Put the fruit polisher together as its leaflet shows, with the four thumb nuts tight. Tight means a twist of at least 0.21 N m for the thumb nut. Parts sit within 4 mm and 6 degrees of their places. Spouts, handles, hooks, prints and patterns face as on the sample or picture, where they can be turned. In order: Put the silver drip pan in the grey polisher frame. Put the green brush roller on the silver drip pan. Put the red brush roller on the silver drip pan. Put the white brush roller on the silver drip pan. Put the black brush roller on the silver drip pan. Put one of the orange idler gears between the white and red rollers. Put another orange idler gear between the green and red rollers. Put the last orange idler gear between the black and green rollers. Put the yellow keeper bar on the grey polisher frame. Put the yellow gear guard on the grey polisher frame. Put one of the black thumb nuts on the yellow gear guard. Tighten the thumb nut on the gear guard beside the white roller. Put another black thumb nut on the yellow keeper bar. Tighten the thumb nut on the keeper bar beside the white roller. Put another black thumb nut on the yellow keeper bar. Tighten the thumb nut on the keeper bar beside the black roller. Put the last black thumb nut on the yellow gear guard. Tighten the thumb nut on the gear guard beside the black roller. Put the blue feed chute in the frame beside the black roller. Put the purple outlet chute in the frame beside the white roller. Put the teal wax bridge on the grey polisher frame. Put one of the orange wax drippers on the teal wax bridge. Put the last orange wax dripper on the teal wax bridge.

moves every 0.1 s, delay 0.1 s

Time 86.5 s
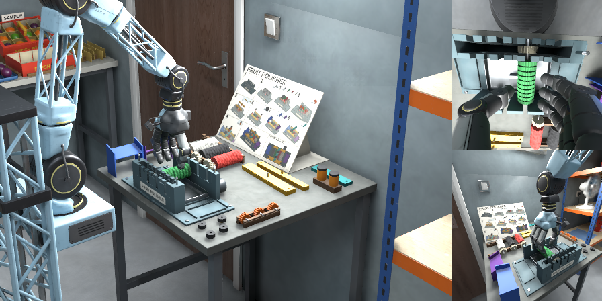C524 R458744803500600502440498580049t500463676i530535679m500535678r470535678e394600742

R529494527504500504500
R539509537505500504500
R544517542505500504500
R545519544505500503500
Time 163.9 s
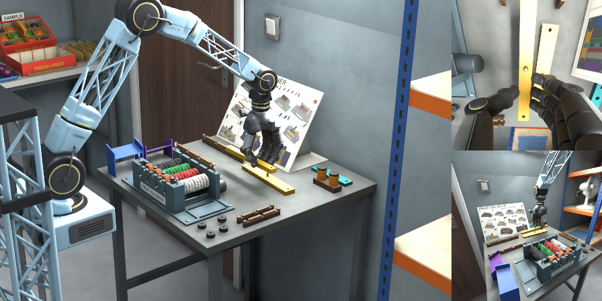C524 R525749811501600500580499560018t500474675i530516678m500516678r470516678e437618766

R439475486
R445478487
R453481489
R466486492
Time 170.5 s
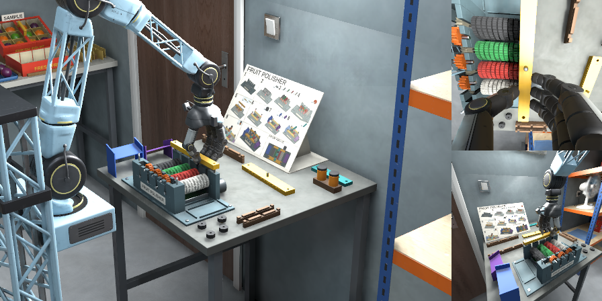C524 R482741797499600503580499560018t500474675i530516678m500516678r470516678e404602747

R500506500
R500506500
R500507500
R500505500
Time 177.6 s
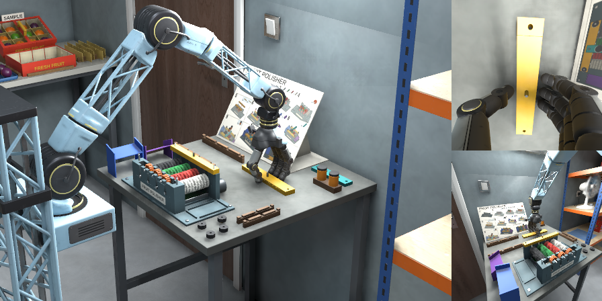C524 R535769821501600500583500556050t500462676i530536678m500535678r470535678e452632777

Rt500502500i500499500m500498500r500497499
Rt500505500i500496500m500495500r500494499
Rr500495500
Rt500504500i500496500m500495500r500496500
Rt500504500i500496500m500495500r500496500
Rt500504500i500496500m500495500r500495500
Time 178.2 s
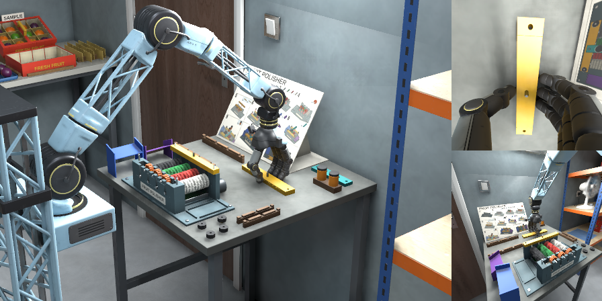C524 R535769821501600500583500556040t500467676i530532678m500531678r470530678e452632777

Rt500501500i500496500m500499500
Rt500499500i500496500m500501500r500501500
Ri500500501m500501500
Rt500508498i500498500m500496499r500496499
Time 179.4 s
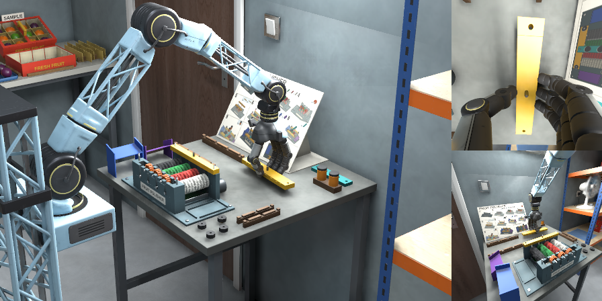C524 R535761821500600500583500556034t500470675i530528678m500528678r470527678e450630776

R475464491
R460469485500499500500
R449474481
R442478479
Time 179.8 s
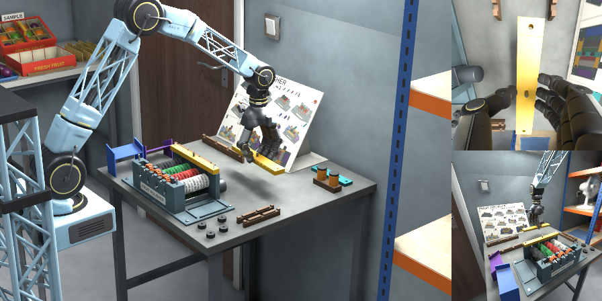C524 R523748817501600500582500557034t500470675i530528678m500528678r470527678e439620770

R441479479500499501500
R441480479
R441479479500499501500
R441479479
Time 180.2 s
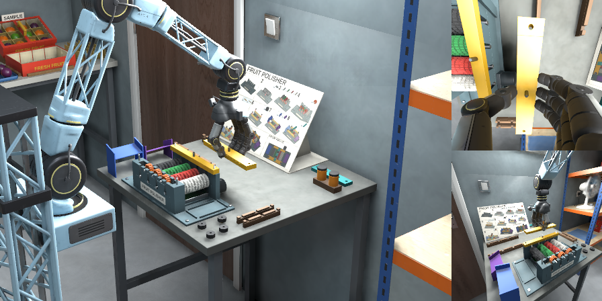C524 R500740808501600500582499558034t500470675i530528678m500528678r470527678e419608758

R441479479500499501500
R441480479
R441480479499499501500
R442482479
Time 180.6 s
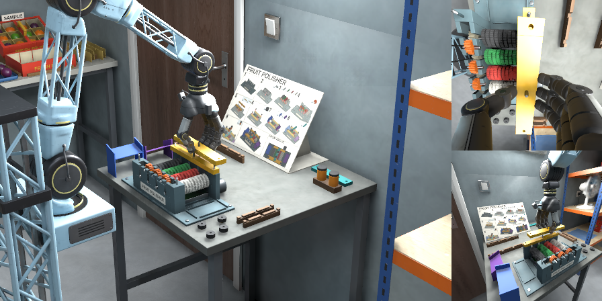C524 R476732799501600501581499559034t500470675i530528678m500528678r470527678e398601744

R445487481500499502500
R454499484500499502500
R466510488
R480516494
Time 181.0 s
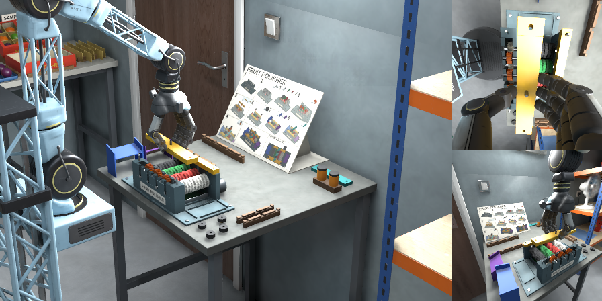C524 R455729791501600500580499560034t500470675i530528678m500528678r470527678e380599730

R491515497
R498511499
R500506500500499500500
R500502500
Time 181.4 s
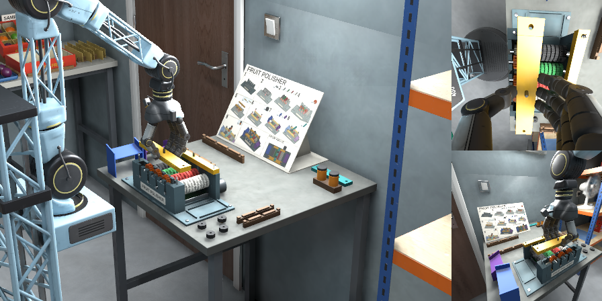C524 R452734790500600500580500560034t500470675i530528678m500528678r470527678e379599729

hold
hold
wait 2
R495501496
R490502493
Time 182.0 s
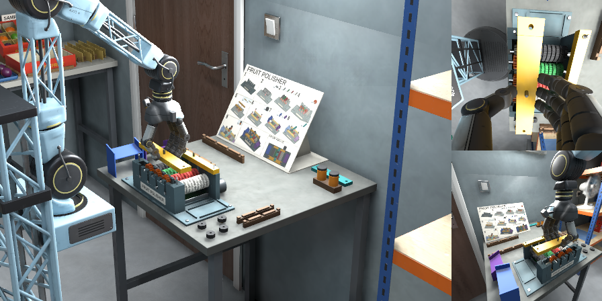C524 R452735790500600500580500561034t500470675i530528678m500528678r470527678e379599730

R487502490
R488502491
R491503493499499500500
R495503496
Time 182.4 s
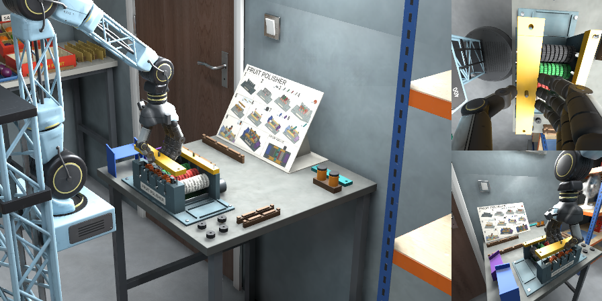C524 R447736786500600500580499561034t500470675i530528678m500528678r470527678e375599726

hold
R500500500
hold
hold
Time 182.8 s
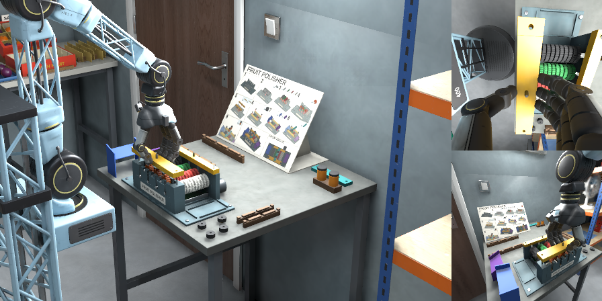C524 R446737786500600499579500561034t500470675i530528678m500528678r470527678e375599726

hold
R500501499
R500503499
R500505500
R500506500
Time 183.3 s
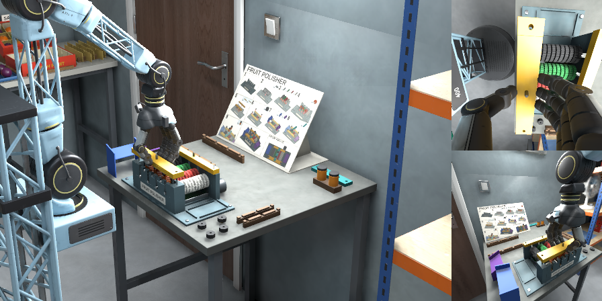C524 R446738785500600499579500561034t500470675i530528678m500528678r470527678e375599726

R500506500
R500505500
R500505500
R500505500500500499500
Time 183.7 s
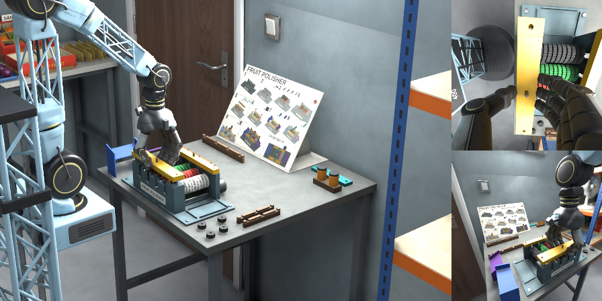C524 R446740785500600499579500561034t500470675i530528678m500528678r470527678e377599728

R500506500
R500499500500500500500
hold
hold
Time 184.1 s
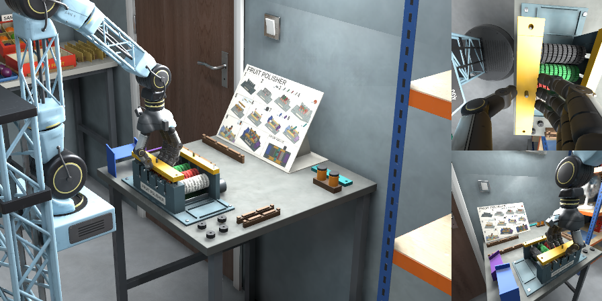C524 R446740785501600499579500561034t500470675i530528677m500527678r470527678e377599728

hold
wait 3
R500499499501500499500
hold
hold
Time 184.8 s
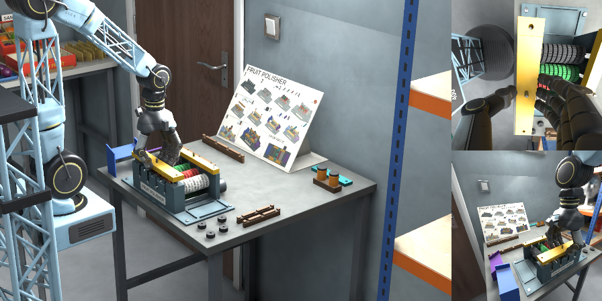C524 R446741785501600499579499561034t500470675i530528677m500527678r470527678e377599728

R500501500
R500503500
R500505500
R500505500t500517495i500490497r500490497
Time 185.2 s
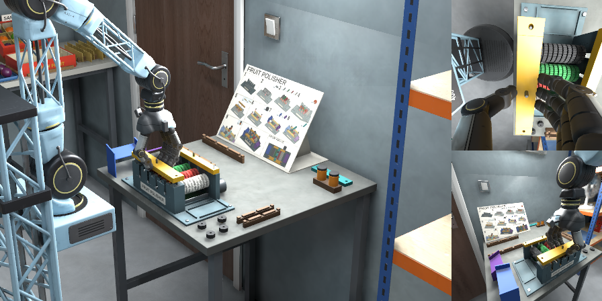C524 R446741785502600500579499561034t500470675i530528677m500527678r470527678e377599728

R500506500
R500506499
R500506500
R500505500
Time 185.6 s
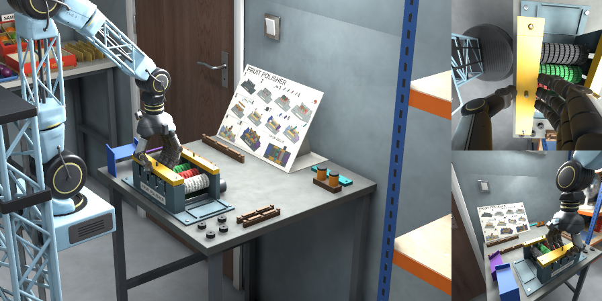C524 R446744785502600500579499561034t500469675i530527677m500527678r470527678e378599729

R499504500
hold
R500499500
hold
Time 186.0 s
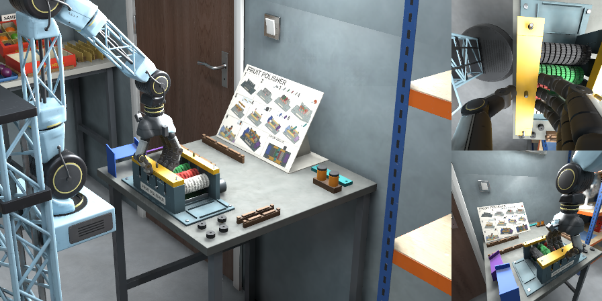C524 R446745785502600500579499561034t500469675i530527677m500527677r470527677e379599730

hold
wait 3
R500500500t500515496i500493498m500492498r500492498
Rt500506499i500497500m500497500r500497500
Rt500499500i500501500m500501500r500501500
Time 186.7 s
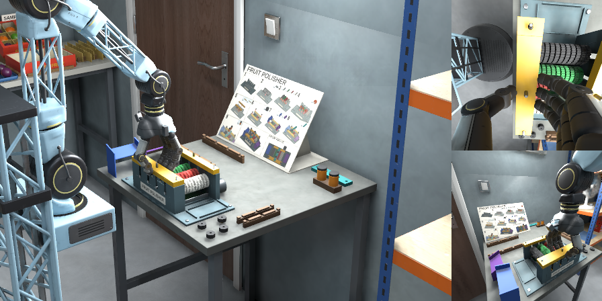C524 R446744785502600500579499561036t500468676i530528678m500527678r470527678e379599730

hold
R500501499i500501500m500501500r500501500
Rt500499500i500501500m500501500r500501500
Rt500498500i500503500m500503500r500503500
Rt500495500i500506500m500507500r500507500
Rt500495500m500506500r500506500
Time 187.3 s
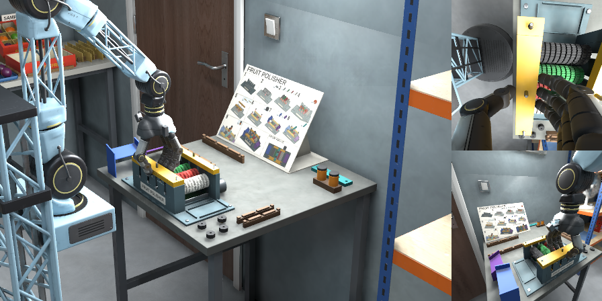C524 R446745785502600500579499561040t500466676i530530677m500529678r470529678e379599730

Rt500497500
R500499500
R500493500500501500500
R500487500500502500500
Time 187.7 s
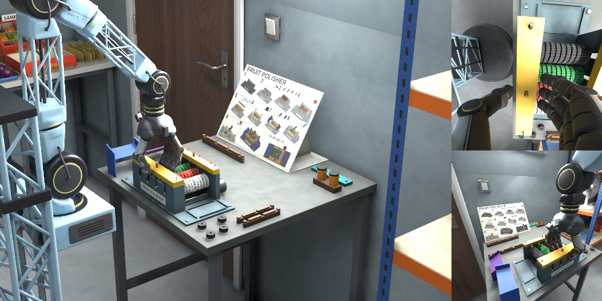C524 R446745785502600500579499561049t500463676i530535678m500535678r470535678e379599730

R501481498500507500500
R504479495500512500500
R508483489500516501500
R512492483500519501500
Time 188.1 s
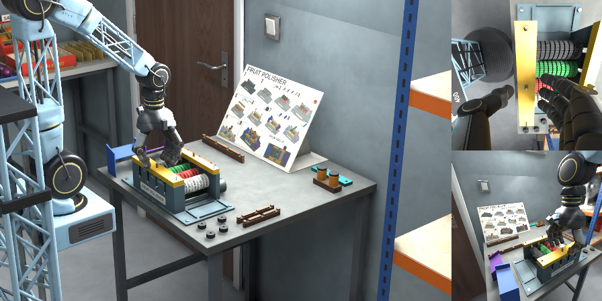C524 R447738784502600500584498554049t500463676i530535678m500535678r470535678e374599726

R521499472499524500500
R528502460499530500500
R534503451500535500500
R538503447500537500500
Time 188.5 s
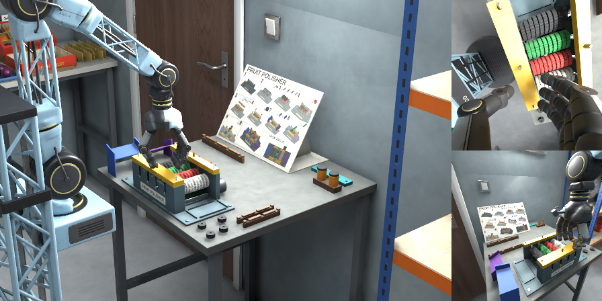C524 R455736774501600499597499523049t500463676i530535678m500535678r470535678e374599726

R539503446499538500500
R539503445499539500500
R538504445499539500500
R537504446499539500500
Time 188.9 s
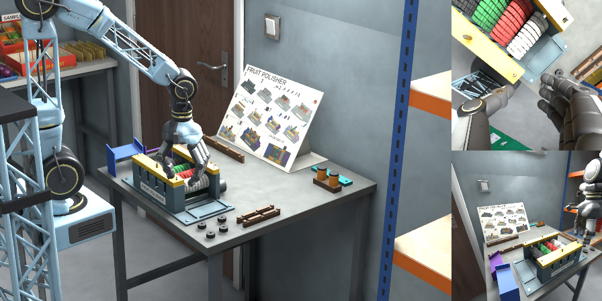C524 R470737752499600500596501471049t500463676i530535678m500535678r470535678e381599729

R535510451498538499500
R531517457498538499500
R523528467499538499500
R517537477499538499500
